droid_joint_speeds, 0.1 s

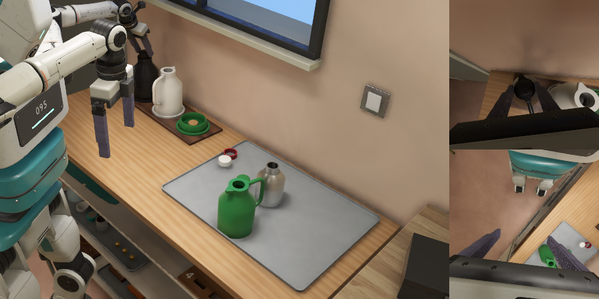R joints 136 17 -99 90 -47 95 -108, 371 -33 434, 0 0 -100, 0 100 0, 128. L joints 82 128 -88 73 -94 61 21, 60 874 224, 12 46 -88, 96 -27 -1, 57. Torso joints 393. Base. Camera 837 -930 1107, -18 80 -58, 97 25 5

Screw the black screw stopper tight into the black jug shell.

[0.00, -0.01, 0.00, -0.02, 0.00, 0.01, -0.01, 0.00, -0.44, -0.40, 0.16, -0.10, -0.42, 0.46, 1.93, 0.55, -0.003, 0.000, 0.000, 0.00]
